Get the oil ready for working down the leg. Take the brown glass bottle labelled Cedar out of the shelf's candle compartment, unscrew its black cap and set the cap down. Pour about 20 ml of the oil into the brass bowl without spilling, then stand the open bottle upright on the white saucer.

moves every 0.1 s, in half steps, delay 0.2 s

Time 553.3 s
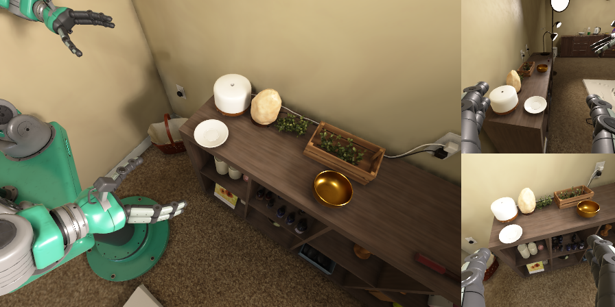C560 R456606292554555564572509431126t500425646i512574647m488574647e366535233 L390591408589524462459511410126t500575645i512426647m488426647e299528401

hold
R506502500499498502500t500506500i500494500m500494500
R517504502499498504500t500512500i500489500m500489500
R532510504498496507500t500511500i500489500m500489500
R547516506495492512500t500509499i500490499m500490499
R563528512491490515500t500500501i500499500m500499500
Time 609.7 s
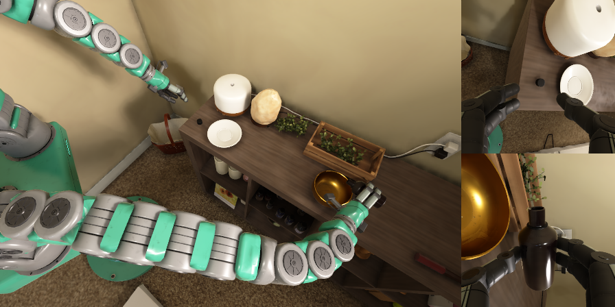C560 R599659305570527566525404513039t500472645i512528646m488528646e491615261 L442653404547588511581463454049t500534646i512467647m488467647e374544376

R498498501
hold
hold
hold
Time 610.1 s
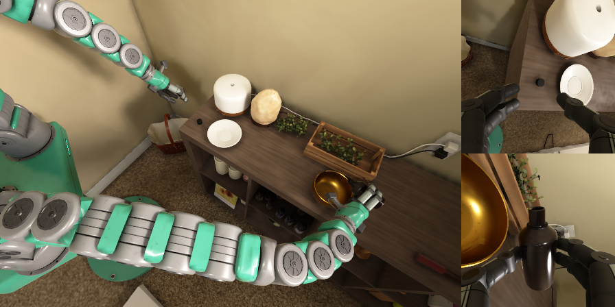C560 R598659304570527566532405505039t500472645i512528646m488528646e491615260 L442653404547588511581463454049t500534646i512467647m488467647e374544376

hold
hold
hold
hold
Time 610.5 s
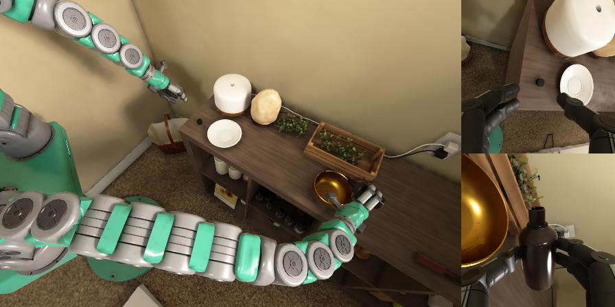C560 R598659305570527566532405505039t500472645i512528646m488528646e491615260 L442653404547588511581463454049t500534646i512467647m488467647e374544376

hold
hold
hold
hold
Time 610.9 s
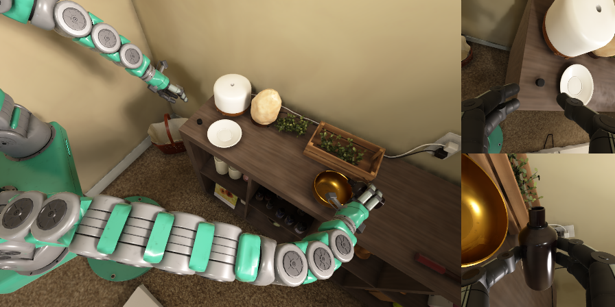C560 R598659305570527566532405505039t500472645i512528646m488528646e491615260 L442653404547588511581463454049t500534646i512467647m488467647e374544376

hold
hold
R500500500503500503500
R498498501505502505500
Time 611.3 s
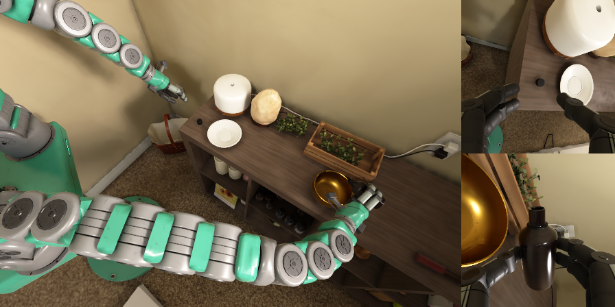C560 R598659305570527566532405505039t500472645i512528646m488528646e491615260 L442653404547588511581463454049t500534646i512467647m488467647e374544376

R498498499510504508500
R498498499513504511500
R496496501517506516500
R494494502520508520500
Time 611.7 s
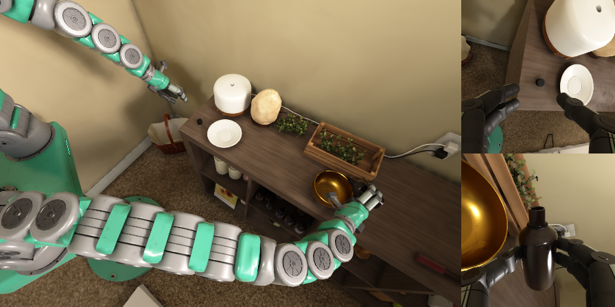C560 R598658305570527566535406501039t500472645i512528646m488528646e491614260 L442653404547588511581463454049t500534646i512467647m488467647e374544376

R492494500522510521500
R492494500525510522500
R493496504525508522500
R491498504523508523500
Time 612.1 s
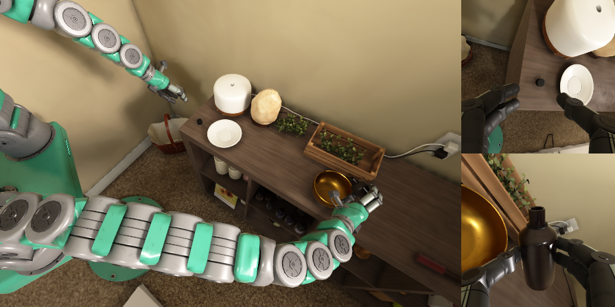C560 R597658305571527566547413485039t500472645i512528646m488528646e490612260 L442653404547588511581463454049t500534646i512467647m488467647e374544376

R489498507523508523500
R489496505523508523500
R491494504522508521500
R489492507522510521500
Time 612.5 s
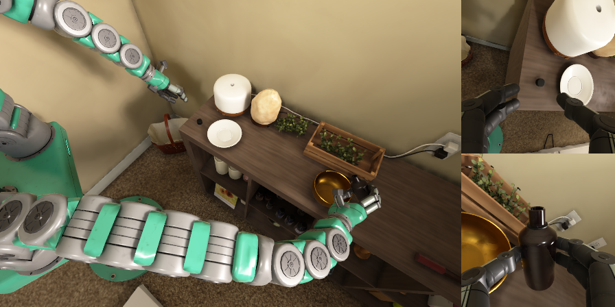C560 R595657306570527566559426467039t500472645i512528646m488528646e489609260 L442653404547588511581463454049t500534646i512467647m488467647e374544376

R484492510522508521500
R479492516520506520500
R468494521515502517500
R460492529512500513500
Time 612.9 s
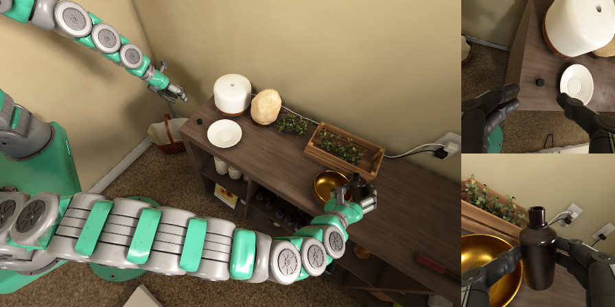C560 R591655308570527566568446451039t500472645i512528646m488528646e487604261 L442653404547588511581463454049t500534646i512467647m488467647e374544376

R450494536509496512500
R441494544507494511500
R438494547504492509500
R436500548504492507500
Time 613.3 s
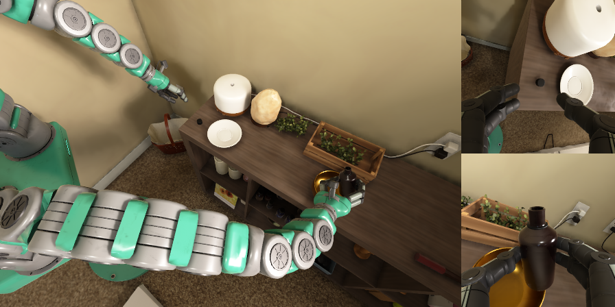C560 R583654313568528568572456446039t500472645i512528646m488528646e484599262 L442653404547588511581463454049t500534646i512467647m488467647e374544376

R436498548504492507500
R434502548504492509500
R434504546504492509500
R434504548504490507500
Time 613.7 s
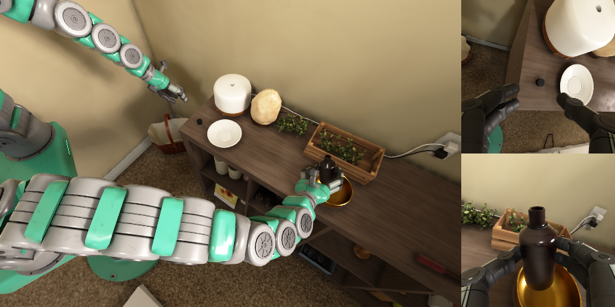C560 R570654324563529572577463448039t500472645i512528646m488528646e479592266 L442653404547588511581463454049t500534646i512467647m488467647e374544376

R436502548504490507500
R434508548504492507500e480488511
R436508548504492507500e480490511
R434508548504490509500e481490513
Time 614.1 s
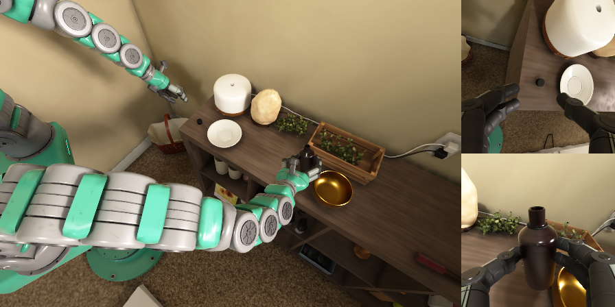C560 R555654334557530576582469451039t500472645i512528646m488528646e474587270 L442653404547588511581463454049t500534646i512467647m488467647e374544376

R436506546504490509500
R436506546504492507500
R434508548504492507500
R434510548504492507500
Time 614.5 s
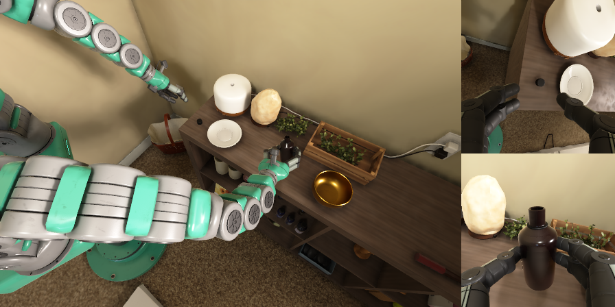C560 R541656344551530580586476455039t500472645i512528646m488528646e469585273 L442653404547588511581463454049t500534646i512467647m488467647e374544376

R436508546504492507500
R434510546504492509500
R436508548506492507500
R438508545506492507500
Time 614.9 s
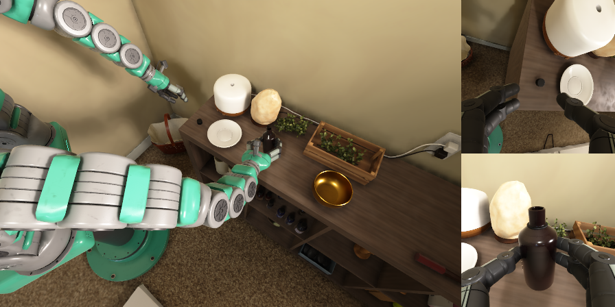C560 R526658354545531584589482458039t500472645i512528646m488528646e465584277 L442653404547588511581463454049t500534646i512467647m488467647e374544376

R434512546504492509500
R434512546504492509500
R436512546504492507500e491512521
R438514545504492507500
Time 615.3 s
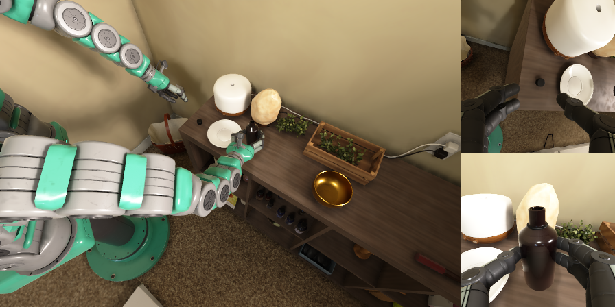C560 R510661366538530587592490463039t500472645i512528646m488528646e462584284 L442653404547588511581463454049t500534646i512467647m488467647e374544376

R437516544504492507500
R437516544504492507500
R446512537504494507500
R460508529503496505500
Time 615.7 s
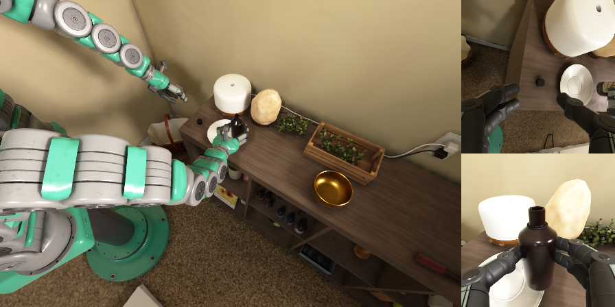C560 R496664376532529590594496468039t500472645i512528646m488528646e459587289 L442653404547588511581463454049t500534646i512467647m488467647e374544376

R471506522503496503500
R481506513502496501500
R491502504
hold
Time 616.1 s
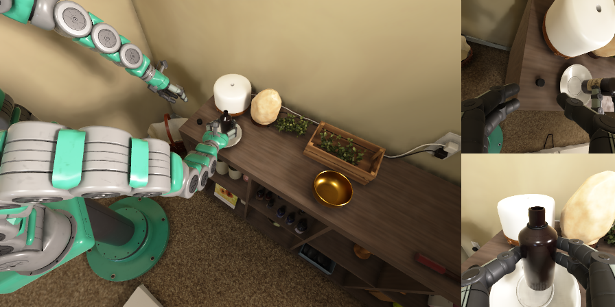C560 R489665381529528592595499470039t500472645i512528646m488528646e458588292 L442653404547588511581463454049t500534646i512467647m488467647e374544376

hold
R500500500
hold
R500506500
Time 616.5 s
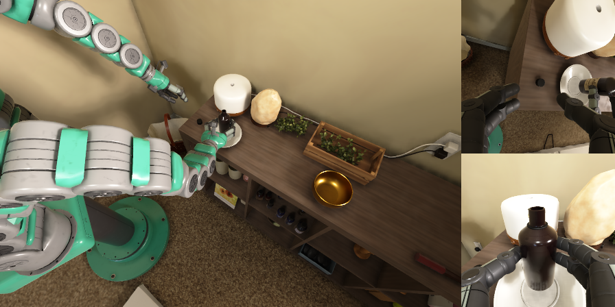C560 R487666382528527592596500471039t500472645i512528646m488528646e458589293 L442653404547588511581463454049t500534646i512467647m488467647e374544376

R500514500
R500524500
R499532498
R499530498
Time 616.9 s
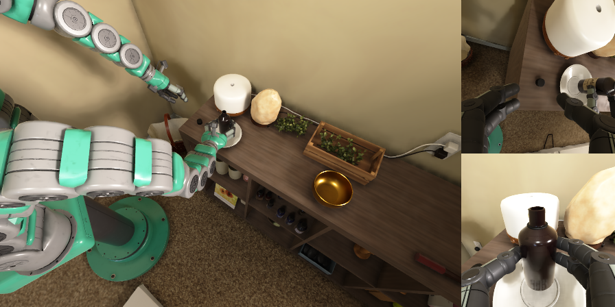C560 R487667382528527592596500471039t500472645i512528646m488528646e459590293 L442653404547588511581463454049t500534646i512467647m488467647e374544376

R499526498
R498518501
R500510500t500520494i500485496m500484496
R500504500t500507498i500495499m500494499
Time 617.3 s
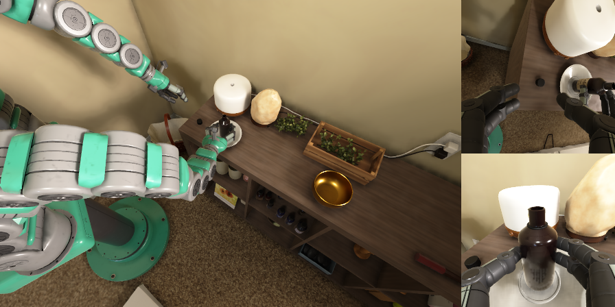C560 R487673382528527592596500471039t500472645i512528646m488528646e461596294 L442653404547588511581463454049t500534646i512467647m488467647e374544376

Rt500499500i500501500m500501500
Rt500499500i500501500m500501500
Rt500499500i500502500m500502500
Rt500498500i500502500m500502500
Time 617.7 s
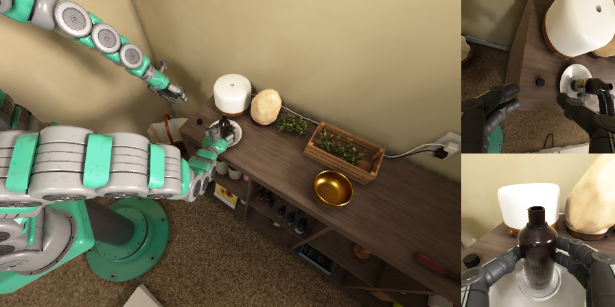C560 R487674382528527592596500471041t500471645i512529646m488529647e461597294 L442653404547588511581463454049t500534646i512467647m488467647e374544376

Rt500494500i500506500m500506500
Rt500487500i500511500m500511500
Rt500488500i500511500m500511500
hold
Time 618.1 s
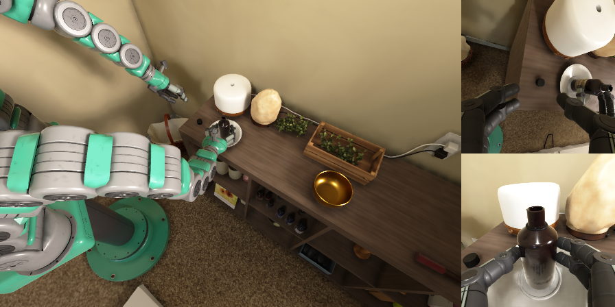C560 R487674382528527592596500471047t500468645i512532646m488532647e461597294 L442653404547588511581463454049t500534646i512467647m488467647e374544376

hold
hold
hold
hold
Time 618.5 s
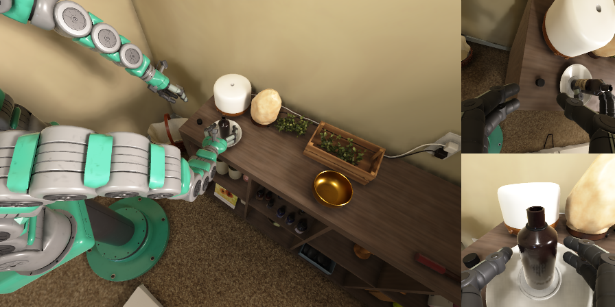C560 R487674382528527592596500471069t500456645i512542646m488542647e461597294 L442653404547588511581463454049t500534646i512467647m488467647e374544376

R498498494t500495500i500505500m500505500
R496496486
R494494477m500505500
R489490468
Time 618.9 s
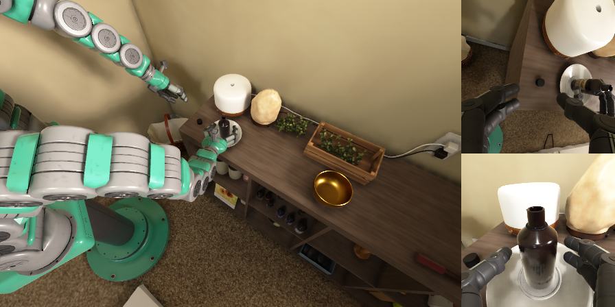C560 R487674381528527592596500471074t500454645i512545646m488545647e461596293 L442653404547588511581463454049t500534646i512467647m488467647e374544376

R487480458
R485468452i500501500
R487454452
R488442456
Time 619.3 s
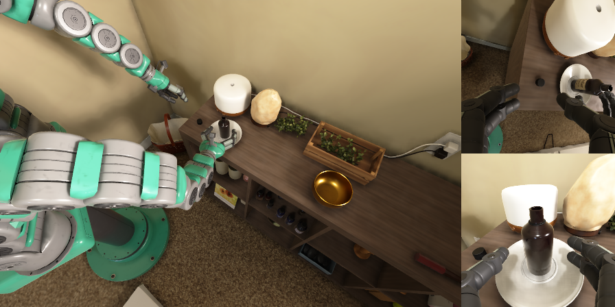C560 R484671373528527592596500471079t500451645i512547646m488548647e459592285 L442653404547588511581463454049t500534646i512467647m488467647e374544376

R488442462
R489448468
R494460477
R496476486
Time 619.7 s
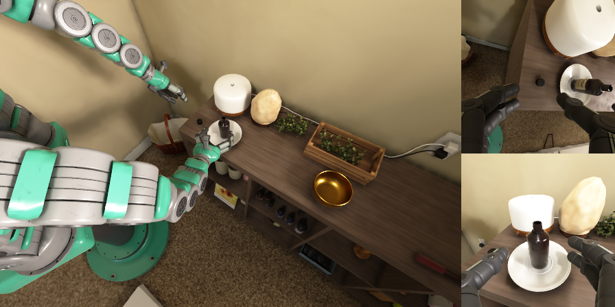C560 R482659364528527592596500471079t500451645i512548646m488548647e453580276 L442653404547588511581463454049t500534646i512467647m488467647e374544376

R498488494
hold
hold
hold
